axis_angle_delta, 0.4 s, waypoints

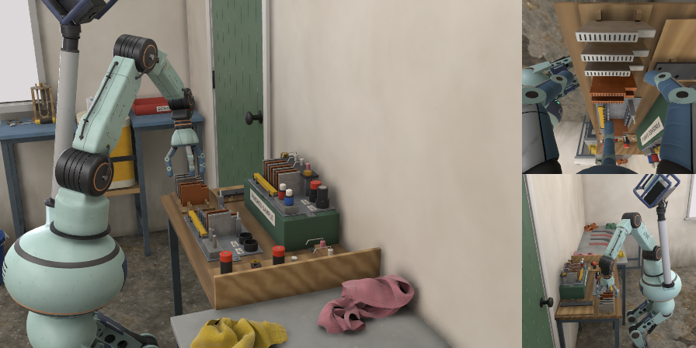R 316 314 108, 0 -28 -96, 87 -48 14, 112, tips 0 -64 147, 56 32 147, -55 32 147. Base. Camera -87 -1645 782, 31 89 -33, 94 -33 -1

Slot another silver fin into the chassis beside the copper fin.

position: -0.1 0.1 -1.5; rotation: 0.99 -0.15 0.00 0.1; gripper: 8.7; thumb: 0.0 1.3 0.0; index: -1.1 -0.6 0.0; middle: 1.2 -0.7 0.0
